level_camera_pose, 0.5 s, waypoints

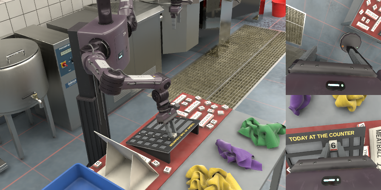R 87 1043 1296, 25 92 -30, -64 -8 -76, 25. L 171 742 2023, 0 100 0, -35 0 -94, 110. Base. Camera 1145, -3 53 85, 100 6 0
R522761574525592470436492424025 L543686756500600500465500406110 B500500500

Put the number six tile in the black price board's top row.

R522763574526594479438499422016
